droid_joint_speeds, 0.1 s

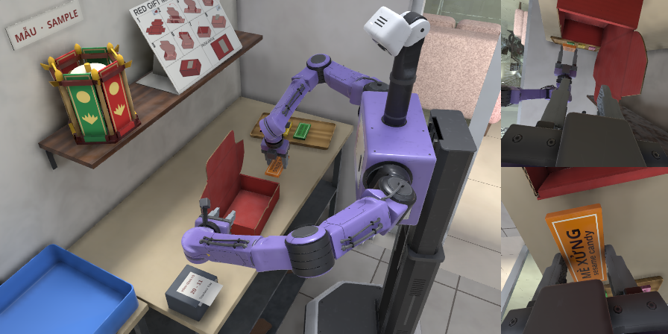R joints 92 54 74 121 -62 -113 29, 399 -227 907, -6 -26 -96, 97 -23 0, 54. L joints 107 53 48 86 22 -77 91, 519 167 1006, -12 -92 -37, 99 -13 0, 41. Torso joints 775. Base. Camera 268 1072 1947, 14 -76 -63, -99 -15 -3

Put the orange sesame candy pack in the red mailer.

[-0.01, -0.94, 0.10, -0.75, 0.26, -0.03, 0.18, 0.53, 0.02, 0.01, 0.00, 0.01, 0.00, 0.00, 0.02, 0.57, -0.008, 0.000, 0.000, 0.00]
